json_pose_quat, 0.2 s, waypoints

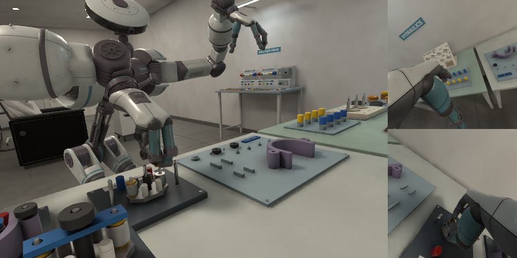R 618 -351 62, 4 -2 -100, 94 -33 5, 3, tips 24 41 133, 27 73 135, 9 56 79. L 539 380 347, 0 0 -100, -100 0 0, 119, tips 22 14 152, 30 -130 154, 6 -130 154. Camera 941 -677 241, -55 80 -23, 83 55 -7
{"right": {"position": [0.618, -0.351, 0.062], "rotation": [0.019, 0.815, 0.579, 0.012], "gripper": 0.003, "thumb": [0.024, 0.041, 0.133], "index": [0.027, 0.073, 0.135], "middle": [0.009, 0.056, 0.079]}, "left": {"position": [0.539, 0.380, 0.347], "rotation": [0.001, -0.707, 0.707, 0.000], "gripper": 0.119, "thumb": [0.022, 0.014, 0.152], "index": [0.030, -0.130, 0.154], "middle": [0.006, -0.130, 0.154]}}

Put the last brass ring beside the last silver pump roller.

{"right": {"position": [0.619, -0.351, 0.055], "rotation": [0.018, 0.815, 0.580, 0.000], "gripper": 0.000, "thumb": [0.025, 0.046, 0.131], "index": [0.028, 0.069, 0.133]}, "left": {"rotation": [0.000, -0.707, 0.707, 0.000]}}
